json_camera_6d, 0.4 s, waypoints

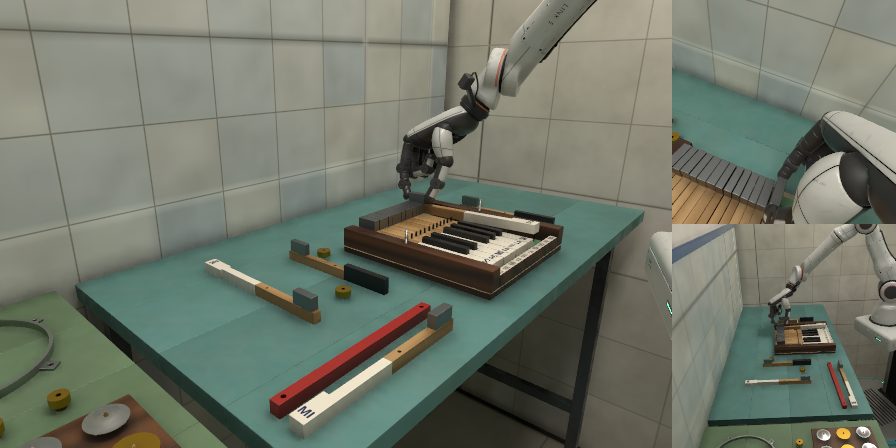R 178 -70 1028, -19 98 2, -71 -15 68, 21, tips 21 36 177, 22 93 178, 9 63 93, -14 60 83, -31 59 75. Base. Camera 350, -1 -95 -31
{"arm": {"position": [0.178, -0.070, 1.028], "rotation": [-0.676, -0.110, -0.729, -0.713, -0.153, 0.684], "gripper": 0.021, "thumb": [0.021, 0.036, 0.177], "index": [0.022, 0.093, 0.178], "middle": [0.009, 0.063, 0.093], "ring": [-0.014, 0.060, 0.083], "little": [-0.031, 0.059, 0.075]}, "base": [0.000, 0.000, 0.000]}

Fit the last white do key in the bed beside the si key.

{"arm": {"position": [0.178, -0.067, 1.029], "rotation": [-0.678, -0.108, -0.727, -0.712, -0.146, 0.686], "gripper": 0.005, "thumb": [0.021, 0.043, 0.176], "index": [0.022, 0.088, 0.177], "middle": [0.009, 0.063, 0.093], "ring": [-0.014, 0.060, 0.083], "little": [-0.031, 0.059, 0.075]}, "base": [0.000, 0.000, 0.000]}
